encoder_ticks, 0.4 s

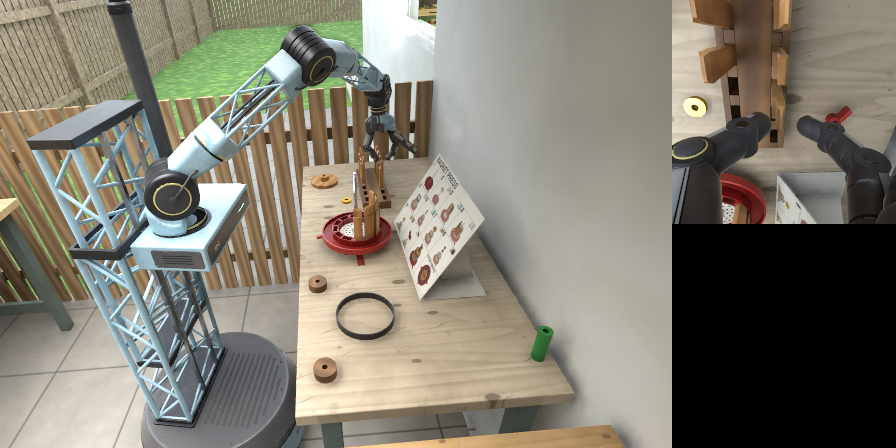R joints -28 53 38 76 -38 60 63, 600 620 168, 8 2 -100, 98 18 8, 24, tips 0 -25 176, 30 125 157, 0 23 178, -30 125 157. Torso joints 508. Base. Camera 641 -891 829, -14 83 -54, 99 12 -6
1728,2648,2485,2912,1614,2736,2759,24,0,-25,176,30,125,157,0,23,178,-30,125,157,508,0,0,2048

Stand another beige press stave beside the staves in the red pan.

1723,2661,2474,2920,1608,2714,2765,12,0,-17,176,30,125,157,0,17,178,-30,125,157,508,0,0,2048
